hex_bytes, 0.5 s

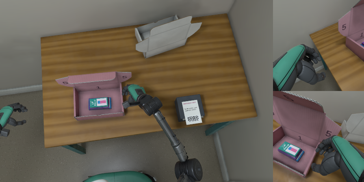R -54 1177 352, -43 90 -9, -17 2 99, 34, tips 15 22 125, 21 71 125, 4 71 126, -13 72 122, -27 75 109. L -514 1165 267, 38 92 12, 4 11 -99, 35, tips 15 -22 125, 21 -72 125, 4 -72 126, -13 -72 122, -27 -74 109. Base. Camera 2111, 0 95 31, 100 0 0

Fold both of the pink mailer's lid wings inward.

5BF92B563815C557BFA468007D980D80082580D80081180E800800800800800800AC8472891774C87788A1F800800800800800800800800800800800800800800800800800800
